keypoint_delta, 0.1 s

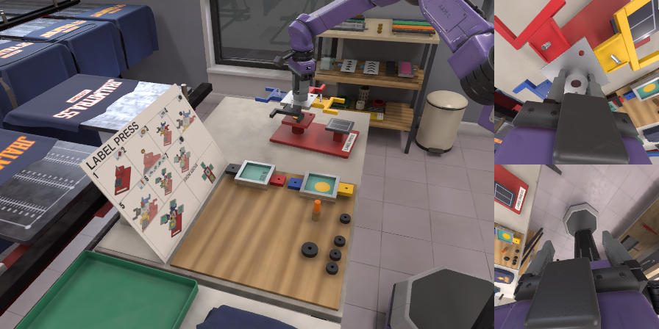R 615 304 1063, 0 100 0, 94 0 35, 94. L 158 534 1121, 0 100 -1, 33 -1 -94, 40. Base. Camera 693, -2 59 81, 100 4 0

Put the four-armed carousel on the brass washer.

R501499498500501501500501501 L500511497496500512502499492 B500500500
